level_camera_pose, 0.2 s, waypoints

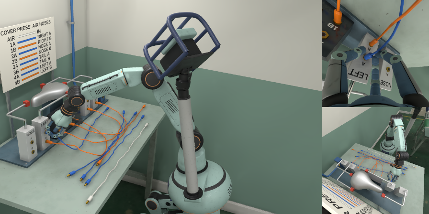R -446 807 1243, -49 87 6, -13 0 -99, 17, tips 0 -33 146, 7 4 147, -7 4 147. Base. Camera 919, 4 44 90, 100 -10 0
R389702561451587506487500401017t500500500i500500500m500500500 B500500500

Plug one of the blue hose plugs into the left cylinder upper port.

R391702560450586506490501401000t500505500i495497499m505497500
